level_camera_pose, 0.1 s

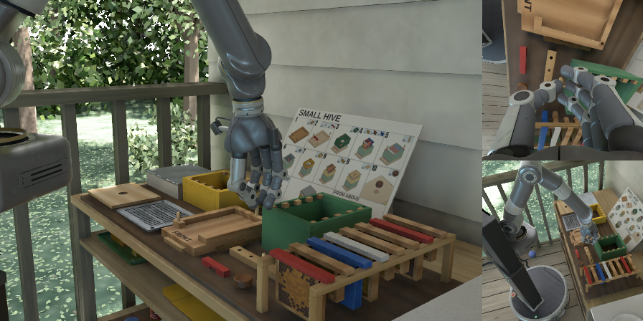R 32 300 964, 9 99 10, 68 -14 72, 2, tips 0 -11 174, 30 5 176, 0 14 179, -30 1 175. Base. Camera 445, 0 23 97, 100 0 0
R508575491509599510568486572002t500500500i500500500m500500500r500500500 B500500500

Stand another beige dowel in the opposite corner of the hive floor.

R509569496510599510568485572000t500505498m500486494
